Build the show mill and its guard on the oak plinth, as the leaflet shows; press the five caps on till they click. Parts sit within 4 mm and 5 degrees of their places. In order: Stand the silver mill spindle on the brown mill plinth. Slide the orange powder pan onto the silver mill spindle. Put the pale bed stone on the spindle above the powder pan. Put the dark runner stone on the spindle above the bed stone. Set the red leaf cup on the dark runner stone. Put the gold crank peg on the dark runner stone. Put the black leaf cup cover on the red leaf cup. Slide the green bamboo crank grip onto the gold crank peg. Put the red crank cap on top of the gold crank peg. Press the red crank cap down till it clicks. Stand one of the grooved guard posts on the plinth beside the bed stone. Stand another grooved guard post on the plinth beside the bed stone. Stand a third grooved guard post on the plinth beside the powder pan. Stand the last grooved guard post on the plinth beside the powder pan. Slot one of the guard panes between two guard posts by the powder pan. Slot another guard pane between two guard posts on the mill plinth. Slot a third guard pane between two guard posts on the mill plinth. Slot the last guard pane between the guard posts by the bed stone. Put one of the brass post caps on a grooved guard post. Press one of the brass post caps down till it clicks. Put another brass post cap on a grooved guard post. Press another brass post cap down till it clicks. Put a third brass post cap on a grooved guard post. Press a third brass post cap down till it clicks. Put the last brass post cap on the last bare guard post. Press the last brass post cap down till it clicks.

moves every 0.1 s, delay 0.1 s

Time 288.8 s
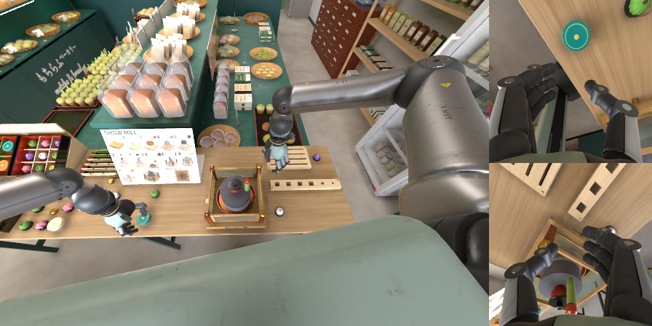C557 R533651353503600499566497425037t500472645i523526646m500527647r477526647e593549332 L391670298501600499556500583041t500530645i523472646m500471647r477471647e358556248

L450509499501513501500
L454508499501512500500
L460507499501511500500
L470505499501508501500
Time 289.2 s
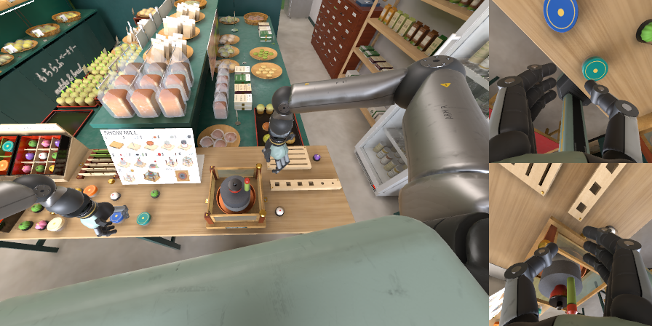C557 R533651354503600499566497425037t500472645i523526646m500527647r477526647e593548332 L369674298501600500570500571041t500530645i523472646m500471647r477471647e357556240

L480503499501505501500
L492500499500503501500
L499499499
hold
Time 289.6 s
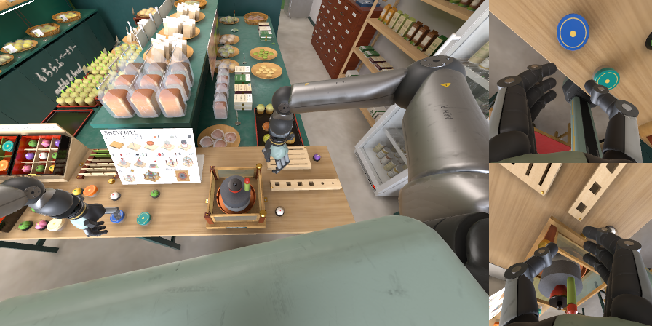C557 R533651354503600499566497425037t500472645i523526646m500527647r477526647e593549332 L362675298500600500575500566041t500530645i523472646m500471647r477471647e357557239

hold
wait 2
L502499500
L503498500
hold
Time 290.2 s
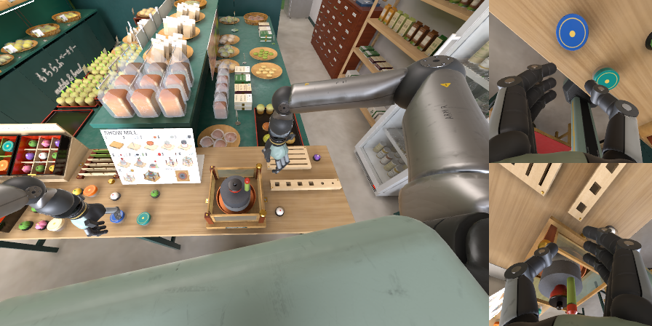C557 R533651353504600499566497425037t500472645i523526646m500527647r477526647e593549332 L362675298500600500575500566041t500530645i523472646m500471647r477471647e357557239

L502499499
hold
hold
B500502498
B500511489
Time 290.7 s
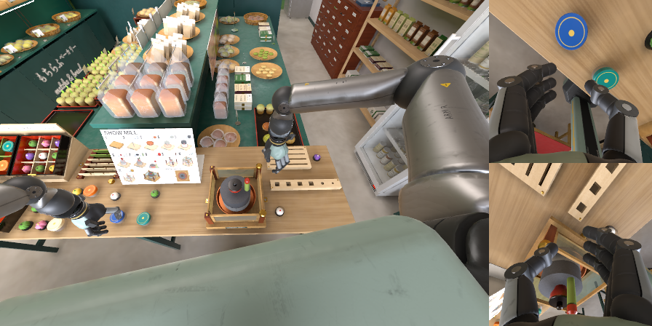C557 R533651353503600499566497425037t500472645i523526646m500527647r477526647e593548332 L362675298500600500575500566041t500530645i523472646m500471647r477471647e357557239

B500523477
B501536465
B502545456
B502552449
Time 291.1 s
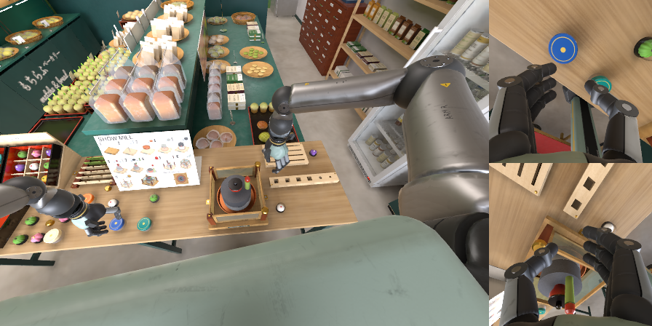C557 R532651353503600499566497425037t500472645i523526646m500527647r477526647e592549334 L361675298499600500575501566041t500530645i523472646m500471647r477471647e357557237

B502556445
B502555446
B503551449
B502546453
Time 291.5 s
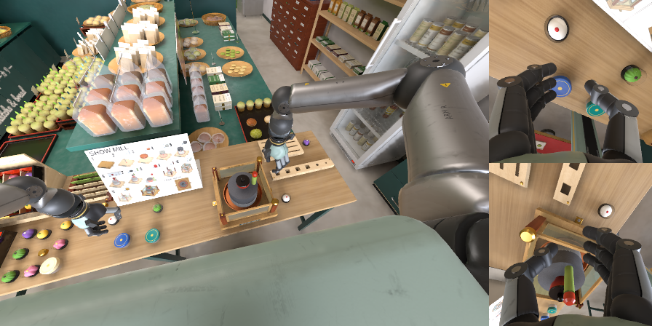C557 R533651354504600499566497425037t500472645i523526646m500527647r477526647e595549335 L362676298500600500575500566041t500530645i523472646m500471647r477471647e360557238

B501536463
B501526474
B501513487
hold
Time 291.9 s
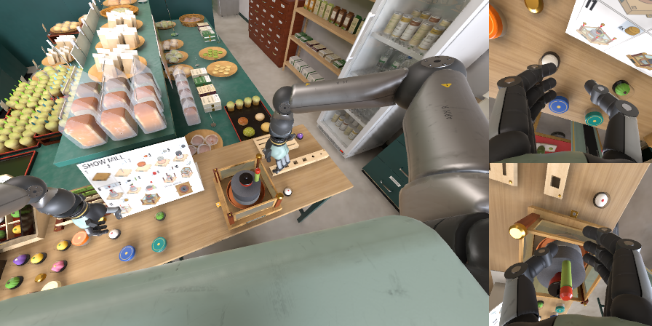C557 R534651354504600499566497425037t500472645i523526646m500527647r477526647e595549333 L363676298500600500575500566041t500530645i523472646m500471647r477471647e359557239

hold
hold
hold
hold
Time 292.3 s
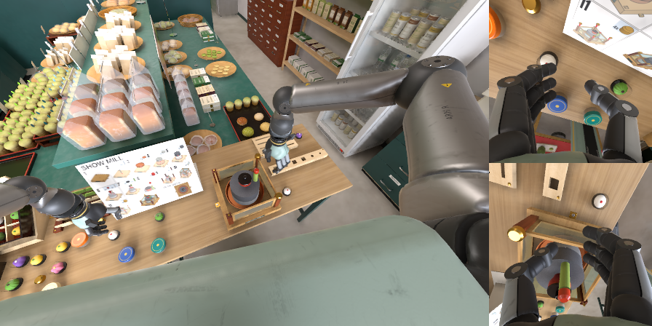C557 R533651353503600499566497425037t500472645i523526646m500527647r477526647e592549332 L362675298499600500575500566041t500530645i523472646m500471647r477471647e355557239

hold
hold
hold
hold
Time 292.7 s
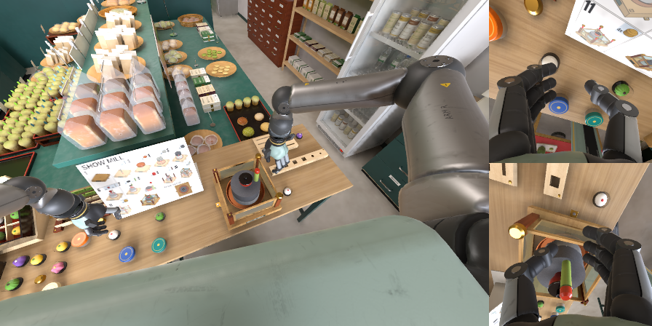C557 R533651354504600499566497425037t500472645i523526646m500527647r477526647e594548332 L362676298500600500575500566041t500530645i523472646m500471647r477471647e357557239

L488502500
L473506501499500501500
L461510502
L455513504499500501500
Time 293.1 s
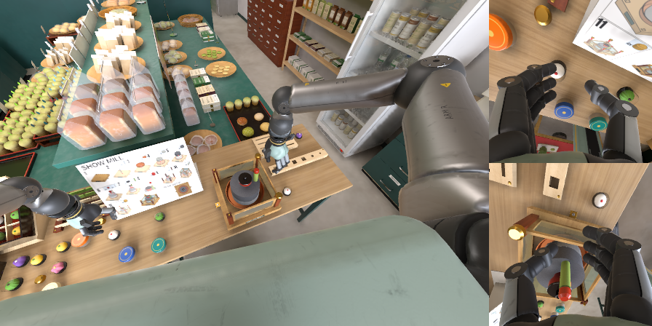C557 R533651354503600499566497425037t500472645i523526646m500527647r477526647e593549333 L354677298499600499575501566041t500530645i523472646m500471647r477471647e356557241

L457515505499500502500
L465516506
L475515507
L483512509500500502500
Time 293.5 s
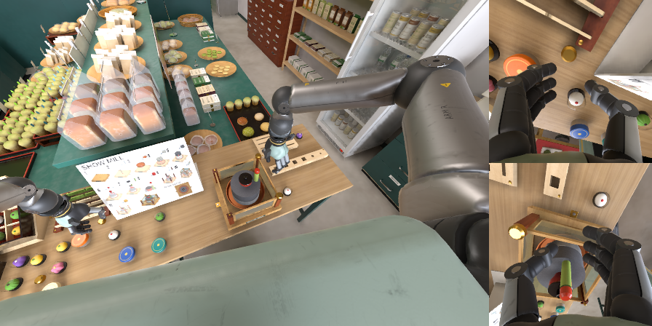C557 R533651353504600499566497425037t500472645i523526646m500527647r477526647e593548332 L337685301498600498575503566041t500530645i523472646m500471647r477471647e359561249

L491509509
L496506507
L499502503
hold
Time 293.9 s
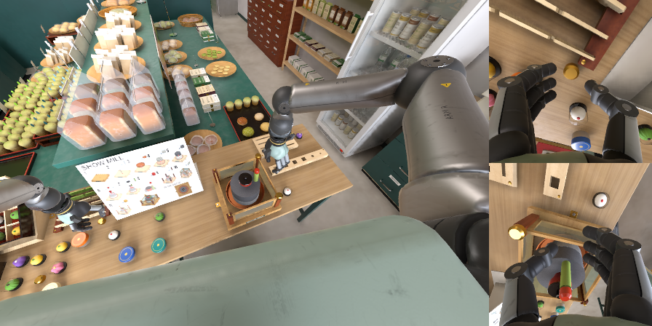C557 R533651353503600499566497425037t500472645i523526646m500527647r477526647e593548332 L333689304497600498575504566041t500530645i523472646m500471647r477471647e361565256

hold
L501499499
L501499500499500500500
hold
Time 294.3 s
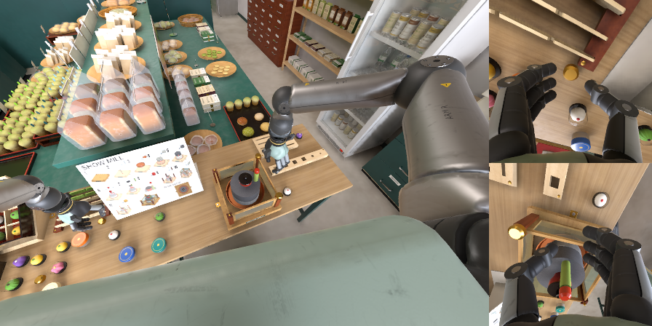C557 R533651353503600499566497425037t500472645i523526646m500527647r477526647e593548332 L332689305497600498575504566041t500530645i523472646m500471647r477471647e361566257

hold
hold
hold
L501498498
L500498498
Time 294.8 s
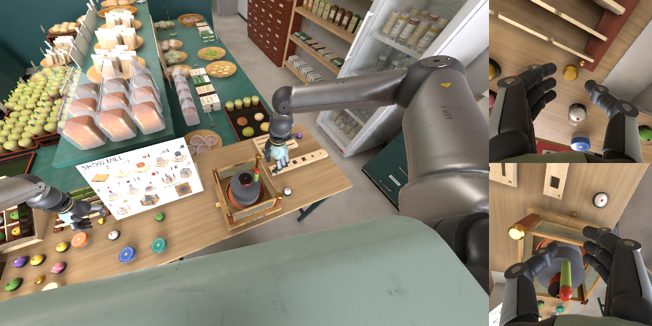C557 R533651353503600499566497425037t500472645i523526646m500527647r477526647e593548332 L333689305497600497575505566041t500530645i523472646m500471647r477471647e362566258

hold
hold
hold
L501505499
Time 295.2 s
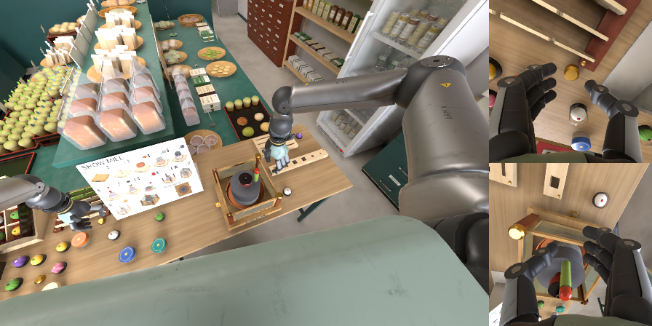C557 R533651353503600499566497425037t500472645i523526646m500527647r477526647e593548332 L332689305497600497575505566041t500530645i523472646m500471647r477471647e362566257

L501512498
L501515498
L501514499t500498500i500501500m500502500r500502500
L502512499t500499500i500500501m500501500r500501500
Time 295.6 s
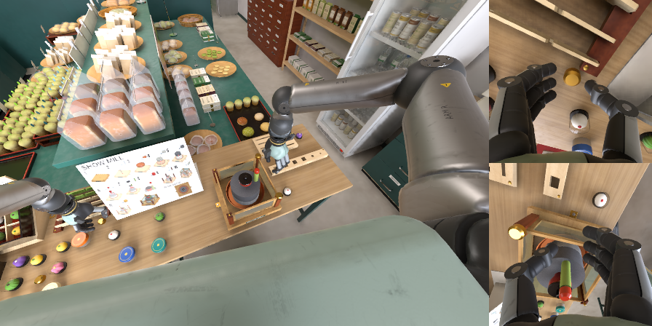C557 R533651353503600499566497425037t500472645i523526646m500527647r477526647e593548332 L332695304497600497575505566041t500530645i523472646m500471647r477471647e363569259

L501509499t500495499i500502500m500503500r500502500
L501504499t500499500i500501500m500502500
Lm500501500
Lt500496500i500502500m500502500r500502500
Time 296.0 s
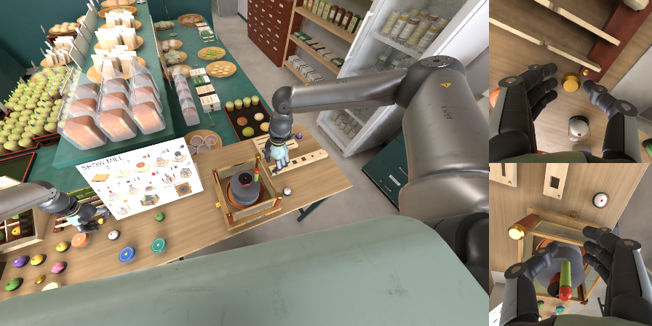C557 R533651353503600499566497425037t500472645i523526646m500527647r477526647e593548332 L332698305497600497575504566037t500528645i523473647m500474647r477473647e364572261

Lt500493498i500504499m500503499r500504499
Lt500495499i500503499r500503499
Lt500493498i500504499m500503499r500504499
Lt500495499m500503500
hold
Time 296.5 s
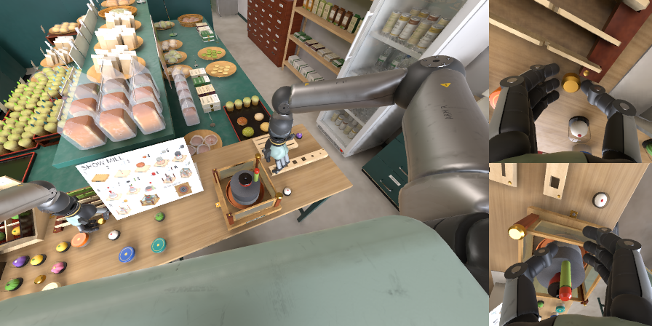C557 R533651353503600499566497425037t500472645i523526646m500527647r477526647e593548332 L332698304497600497575504566030t500524644i523476646m500476646r477476646e364572261

R501499499 Lt500496500i500502500m500503500r500502500
Li500502500r500502500
L502499499i500502500m500503499r500502500
Lt500496499i500502500m500504499r500502500
Li500502500m500505499r500502500
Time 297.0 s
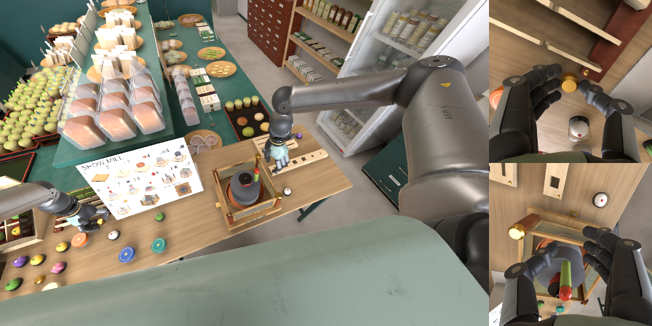C557 R533651353503600499566497425037t500472645i523526646m500527647r477526647e593548332 L332698304497600497575504566025t500520643i523480645m500478646r477480646e364572261

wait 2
L503487497t500496499i500501500r500501500
L506474494
L517467489
L530467483500499500500i500501500m500506499
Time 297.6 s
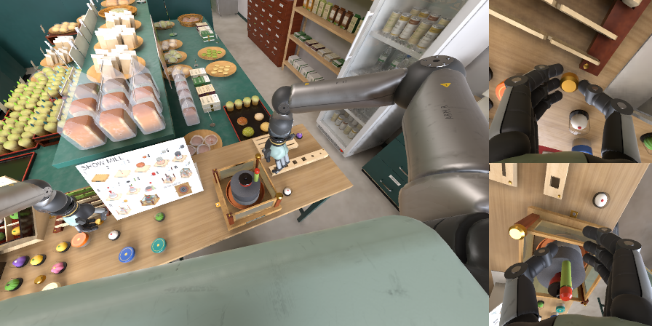C557 R533651353504600499566497425037t500472645i523526646m500527647r477526647e593548332 L333693303497600497575505566025t500520643i523481645m500478646r477482646e362568257

L540472484500498500500r500501500
L546477489500498500500e495485479
L550481499500498500500e498490495
L550484509
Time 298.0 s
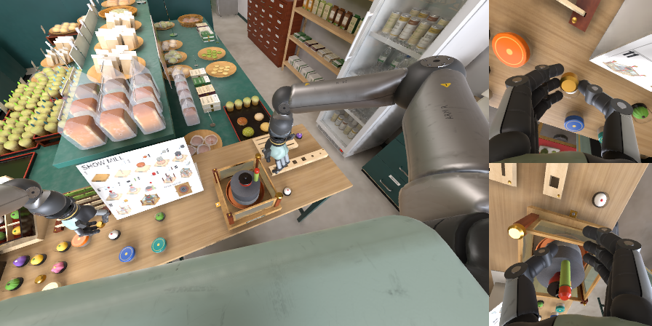C557 R533651354503600499566497425037t500472645i523526646m500527647r477526647e593549333 L349681298496600497573505568024t500520643i523482645m500478647r477482645e357559244

L549485517499499499500
L548485521500498499500
L546487524500498500500
L545488525500498500500
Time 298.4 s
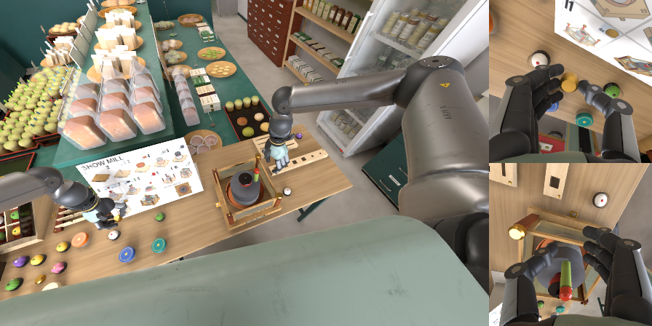C557 R533651353504600499566497425037t500472645i523526646m500527647r477526647e593549332 L370675304496600497572504570024t500520643i523482645m500478647r477483645e358558248

L545488526
L546488526499499499500m500507498e515498541
L545488525499498499500
L546488524500498500500
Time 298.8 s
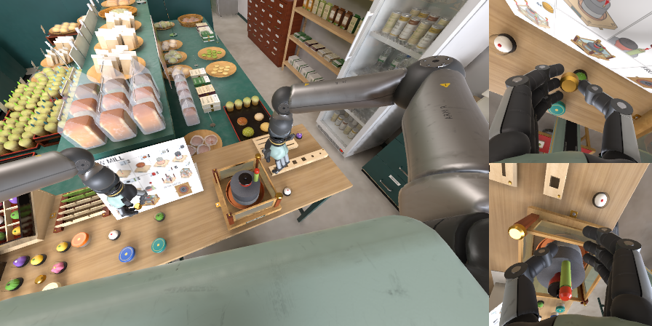C557 R533651353504600499566497425037t500472645i523526646m500527647r477526647e593549332 L389670316497600497570505571024t500520643i523482645m500478647r477483645e363557263

L547489522500498500500
L547489522
L547488521500499500500
L548488521500498500500e528498536
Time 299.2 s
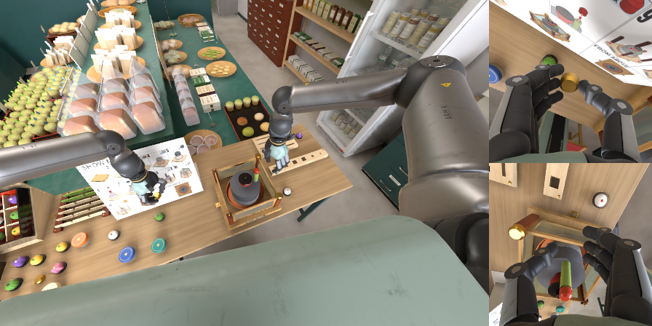C557 R533651353503600499566497425037t500472645i523526646m500527647r477526647e593548332 L409665326497600496568505573024t500520643i523482645m500478647r477483645e371557279

L548489522500498500500e532497537
L547489522500498500500
L546489522
L546490522501498500500
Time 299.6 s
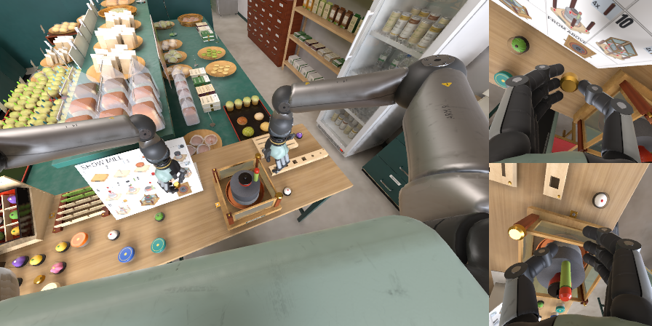C557 R533650353503600499566497425037t500472645i523526646m500527647r477526647e593548332 L430660336497600496566505575024t500520643i523482645m500478647r477483645e384556294

L545491521e541494530
L543492521500499500500e544489528
L539493520500499500500e542491524
L535495517501498500500
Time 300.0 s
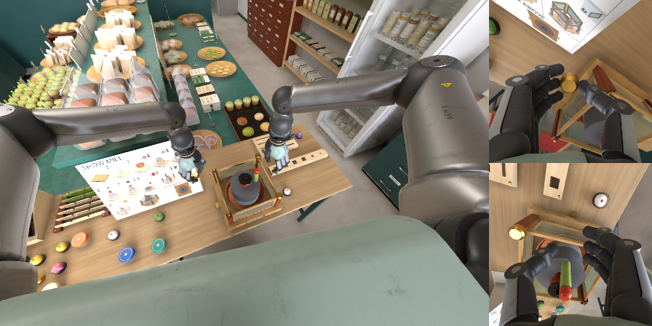C557 R532651353503600499566497425037t500472645i523526646m500527647r477526647e593548332 L450657346497600496564505576024t500520643i523482645m500478647r477483645e401554306

L528497513
L522498510
L516499507e522494507
L511499504
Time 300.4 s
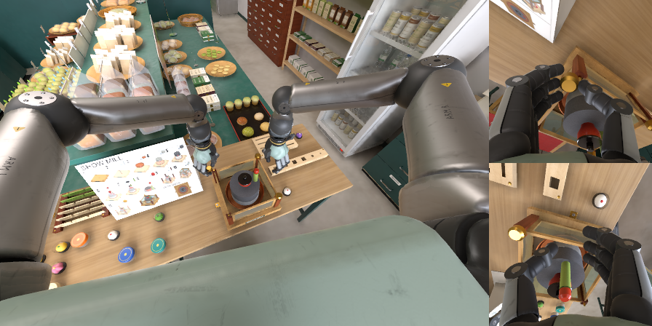C557 R532651353503600499566497425037t500472645i523526646m500527647r477526647e592548332 L463656352497600497563505578024t500520643i523482645m500478647r477483645e414553312

L504499502500499500500
hold
hold
hold
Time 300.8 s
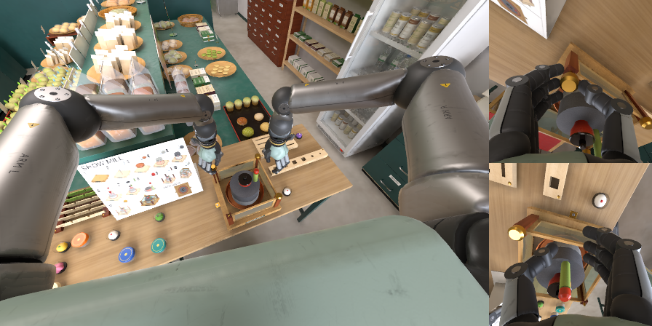C557 R532651353503600499566497425037t500472645i523526646m500527647r477526647e592549332 L466656354497600496562505578024t500520643i523482645m500478647r477483645e418552313

hold
hold
L498499499
hold
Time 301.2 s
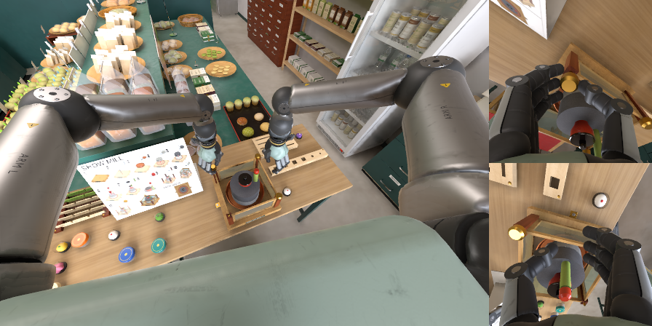C557 R532651353503600499566497425037t500472645i523526646m500527647r477526647e593549332 L466656354497600496562505578024t500520643i523482645m500478647r477483645e418552313

hold
L499499498
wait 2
L500501499
L500504499499500501500
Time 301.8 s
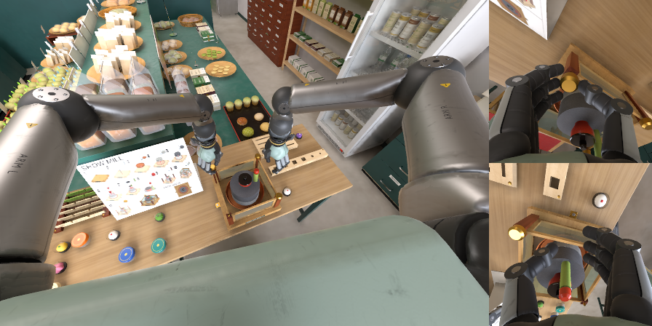C557 R532651353503600499566497425037t500472645i523526646m500527647r477526647e593549332 L466656354497600496562505578024t500520643i523482645m500478647r477483645e418552313

L500505499499500502500
L500505499
L500505498500500501500
L500504498
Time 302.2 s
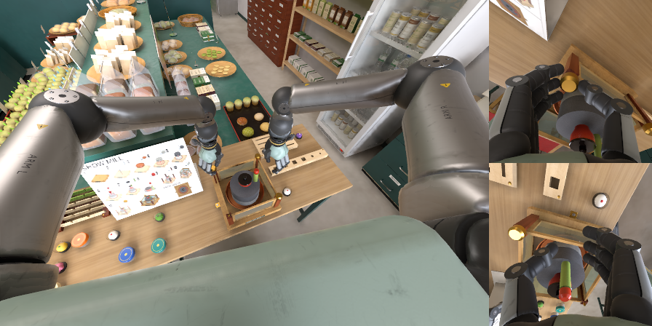C557 R532651353503600499566497425037t500472645i523526646m500527647r477526647e592549332 L466659354495600495562507578024t500520643i523482645m500478647r477483645e420554313

L500503499
L499503499
L499503498
L499503498
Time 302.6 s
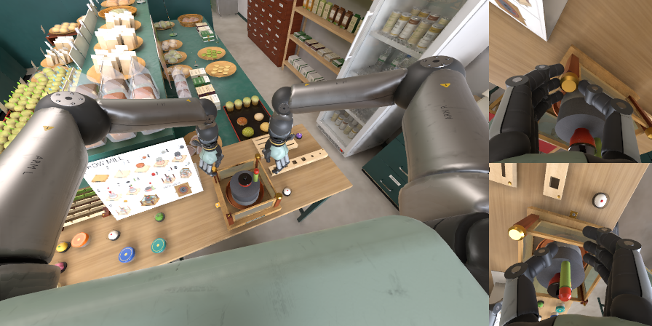C557 R532651353503600499566497425037t500472645i523526646m500527647r477526647e593549332 L466661354495600495562507578024t500520643i523482645m500478647r477483645e421555314

L499503499
L500502499
L500502498
L499502498
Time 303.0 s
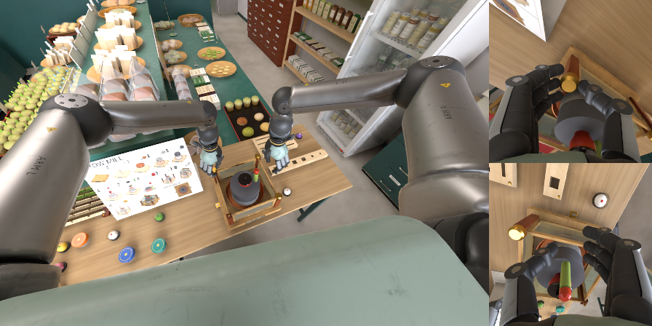C557 R532651353503600499566497425037t500472645i523526646m500527647r477526647e593549332 L466662354495600495562507578024t500520643i523482645m500478647r477483645e421556314

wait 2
Lt500497500m500506498
Lt500499500m500503499
Lt500501500m500499500
Li500499500r500499500
Lm500499500
Lt500501500i500498500m500499500r500498500
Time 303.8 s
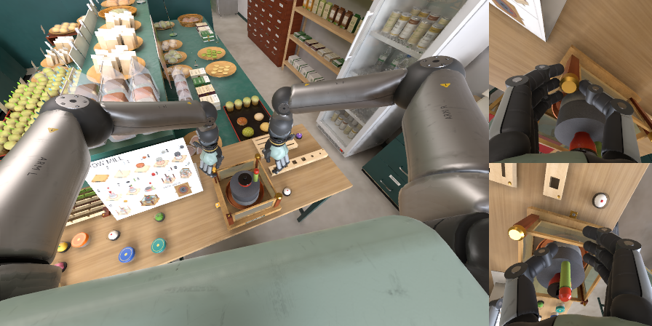C557 R532651353503600499566497425037t500472645i523526646m500527647r477526647e592549332 L466663354495600495562507578027t500521644i523482645m500477647r477482646e421556314

Lt500502500i500497500m500498500r500497500
Lt500504500i500496500m500497500r500496500
Lt500503500
Lt500503501i500496501r500496501
Lt500503501r500496501
L499493498t500503501i500497501
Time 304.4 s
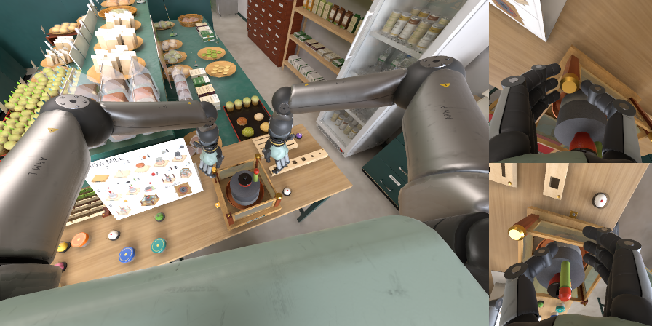C557 R532651353503600499566497425037t500472645i523526646m500527647r477526647e592549332 L466663354495600495562507578033t500525644i523477646m500474647r477477646e421556314

L498486497
L496484494r500498500
L492487489i500499500
L490493486499500500500t500501500
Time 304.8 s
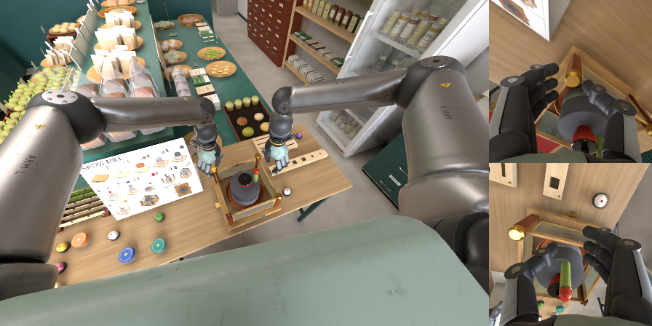C557 R532651353503600499566497425037t500472645i523526646m500527647r477526647e592549332 L465658353495600495562507578035t500527645i523475646m500474647r477475646e419554313

L490500487
L493505491
L496509495
L499511498
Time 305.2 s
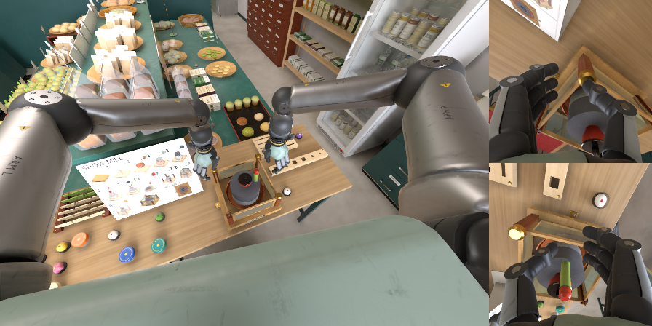C557 R532651353503600499566497425037t500472645i523526646m500527647r477526647e593549332 L462658349495600495562507578035t500527644i523474646m500474647r477474646e414553312

L499514497
L498515496t500503502
L497516496t500505503
L496516496t500507504
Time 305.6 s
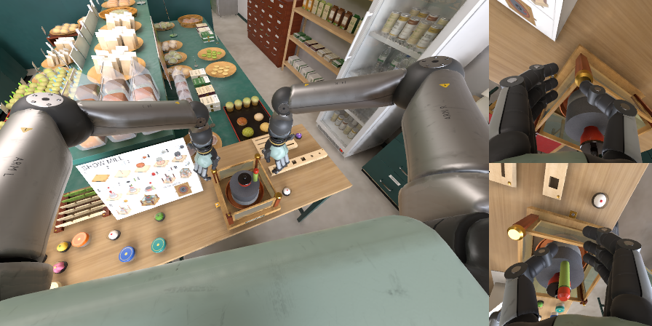C557 R532651354503600499566497425037t500472645i523526646m500527647r477526647e592549333 L462660350496600497562505578031t500522642i523474646m500474647r477474646e413554313

Lt500510505
L496511495t500511505
L496505494t500513506
L496499495t500514506
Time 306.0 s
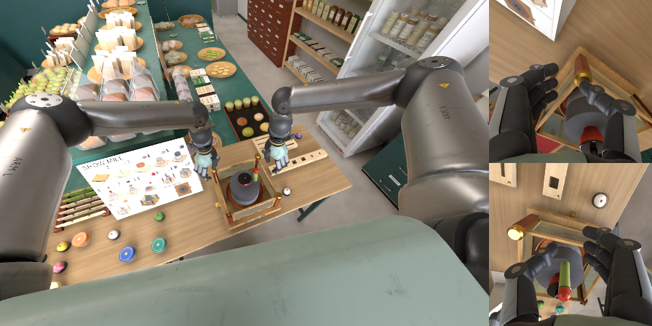C557 R532651354503600499566497425037t500472645i523526646m500527647r477526647e592549333 L462659350496600497562505578031t500523643i523474646m500474647r477474646e413554313

L497494496t500513505
L499494497
Lt500504501
Lt500495498
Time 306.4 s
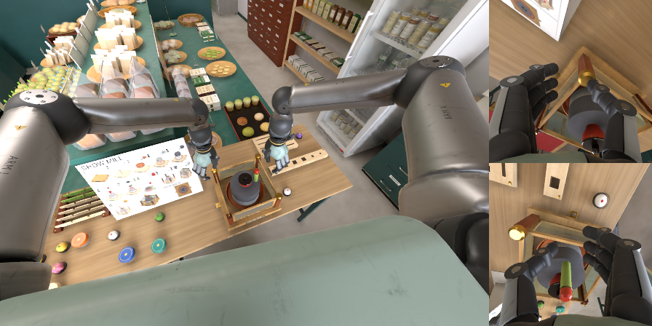C557 R532651353503600499566497425037t500472645i523526646m500527647r477526647e593549332 L462657348495600495562507578044t500535648i523474646m500474647r477474646e413553311

Lt500493497
Lt500493497
L496492498501498500500t500498498i500497500m500498500r500498500
L491483495501494500500e493485497
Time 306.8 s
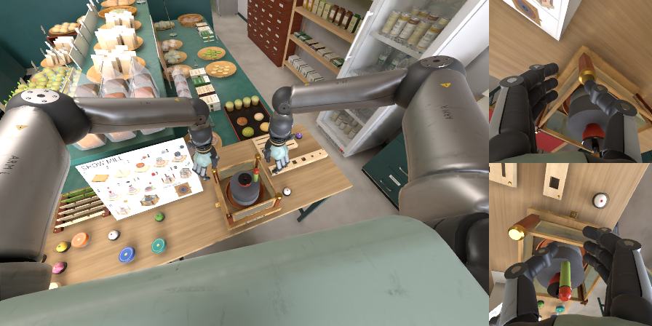C557 R532651353503600499566497425037t500472645i523526646m500527647r477526647e593549332 L462657348495600495562508578038t500529646i523474646m500474647r477474646e414552312

Re498501501 L480482489501486501500r500498500e483480493
L468489483501477501500t500501500e472488487
L459497478501471501500
L456500478502468501500
